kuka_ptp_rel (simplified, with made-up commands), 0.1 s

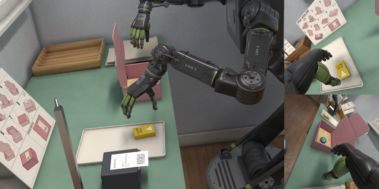R joints 55 60 -45 103 96 -70 -38, 476 -236 915, 11 3 -99, 34 94 7, 83, tips 15 -2 125, 21 96 126, 4 95 125, -13 96 122, -27 96 106. L joints 37 62 -29 111 48 -81 40, 499 357 887, 0 1 -100, -99 -15 0, 83, tips 15 2 124, 21 -96 126, 4 -96 126, -13 -96 122, -28 -96 106. Torso joints 353. Base. Camera 416 1632 1598, 5 -89 -46, -99 1 -14

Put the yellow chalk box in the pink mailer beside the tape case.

L: PTP_REL {A1 -1.44, A2 -0.30, A3 -0.41, A4 -0.40, A5 -1.24, A6 1.56, A7 0.36}
L: GRIP(96.0)
